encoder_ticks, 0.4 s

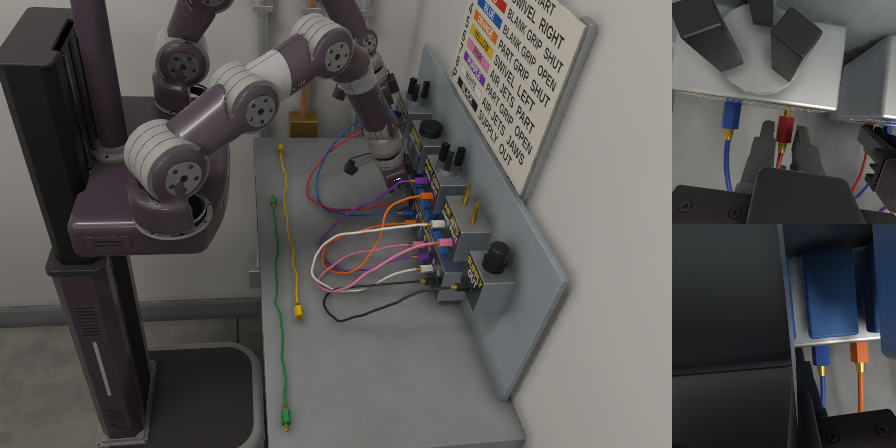R joints -31 63 -5 90 -37 16 61, 546 63 62, 37 3 -93, 7 -100 -1, 14. L joints 5 23 22 102 26 7 -33, 536 221 178, 45 -2 -89, -4 -100 0, 20. Torso joints 787. Base. Camera 175 -955 888, 16 74 -65, 99 -13 9
1693,2763,1987,3069,1625,2228,2748,14,2108,2309,2293,3211,2347,2131,1674,20,787,0,0,2048

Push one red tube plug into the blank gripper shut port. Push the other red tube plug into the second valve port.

1694,2764,1987,3066,1619,2229,2752,0,2107,2311,2291,3212,2344,2128,1677,0,786,0,0,2048
